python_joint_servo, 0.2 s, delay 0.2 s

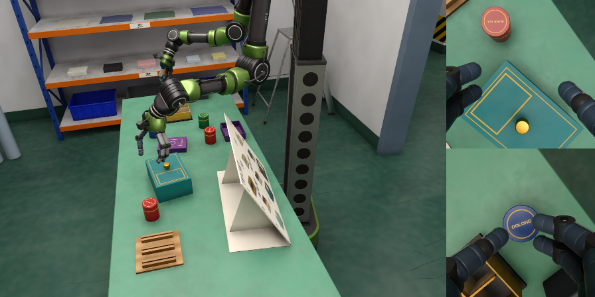R joints 16 10 77 39 -72 80, 594 -305 130, 27 -13 -96, -34 -94 3, 22, tips 0 -20 146, 12 19 146, -12 19 147. L joints 42 3 95 33 -69 98, 479 525 190, 17 31 -93, 88 -48 0, 72, tips 0 45 145, 12 -44 147, -12 -44 147. Torso joints 819. Base. Camera 155 1532 867, 6 -84 -54, -100 -4 -5
right.servo_j([0.277, 0.181, 1.347, 0.683, -1.264, 1.403])
right.gripper.move(0.022)
right.move_thumb(0.000, -0.020, 0.146)
right.move_index(0.012, 0.019, 0.146)
right.move_middle(-0.012, 0.019, 0.147)
left.servo_j([0.732, 0.049, 1.666, 0.583, -1.199, 1.706])
left.gripper.move(0.072)
left.move_thumb(0.000, 0.045, 0.145)
left.move_index(0.012, -0.044, 0.147)
left.move_middle(-0.012, -0.044, 0.147)
torso.move(0.819)
base.move(0.000, 0.000, 0.000)

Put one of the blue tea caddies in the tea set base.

right.servo_j([0.278, 0.178, 1.351, 0.681, -1.262, 1.403])
left.servo_j([0.838, 0.255, 1.272, 0.599, -1.066, 1.655])
left.move_thumb(0.000, 0.046, 0.146)
